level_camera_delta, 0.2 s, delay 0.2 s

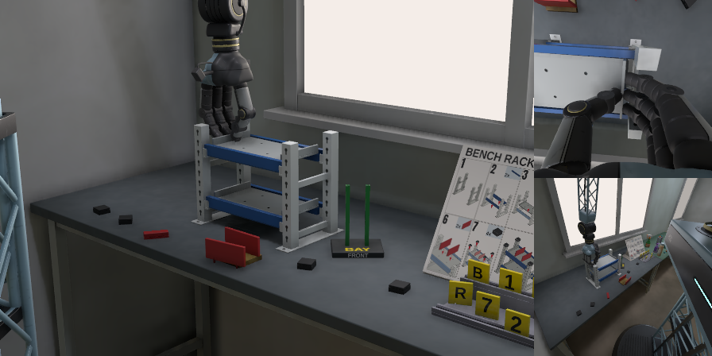R -85 405 1816, 4 100 -3, -72 5 69, 0, tips 0 -13 175, 30 9 178, 0 9 177, -30 9 178. Camera 604, 0 27 96, 100 1 0

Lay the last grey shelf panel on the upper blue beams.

R500503500501500501500t500506498i500496499m500497499r500496499
